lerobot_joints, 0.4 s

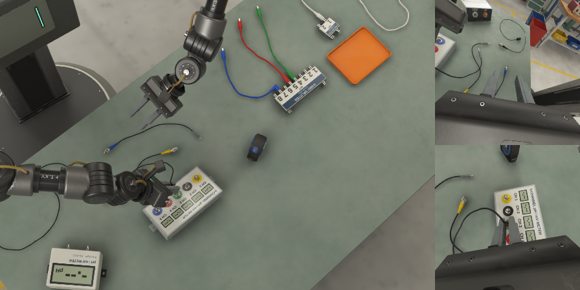R joints 89 -2 -103 61 -38 11 53, 641 143 76, 17 62 -76, 93 16 34, 8. L joints -62 130 31 123 2 20 82, 439 164 131, 1 -83 -56, -98 -12 16, 34. Torso joints 717. Camera 1001 -91 1748, -22 23 -95, 57 82 6
{"right_j1.pos": 88.8, "right_j2.pos": -1.8, "right_j3.pos": -102.6, "right_j4.pos": 61.3, "right_j5.pos": -38.0, "right_j6.pos": 10.8, "right_j7.pos": 53.5, "right_grip.pos": 7, "left_j1.pos": -62.4, "left_j2.pos": 130.5, "left_j3.pos": 31.2, "left_j4.pos": 122.6, "left_j5.pos": 2.2, "left_j6.pos": 19.8, "left_j7.pos": 82.2, "left_grip.pos": 31, "t1.pos": 717.0}

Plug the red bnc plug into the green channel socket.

{"right_j1.pos": 87.5, "right_j2.pos": -2.9, "right_j3.pos": -103.4, "right_j4.pos": 58.2, "right_j5.pos": -37.1, "right_j6.pos": 12.0, "right_j7.pos": 51.9, "right_grip.pos": 0, "left_j1.pos": -62.7, "left_j2.pos": 130.6, "left_j3.pos": 31.2, "left_j4.pos": 122.1, "left_j5.pos": 2.3, "left_j6.pos": 20.2, "left_j7.pos": 82.3, "left_grip.pos": 31, "t1.pos": 716.7}
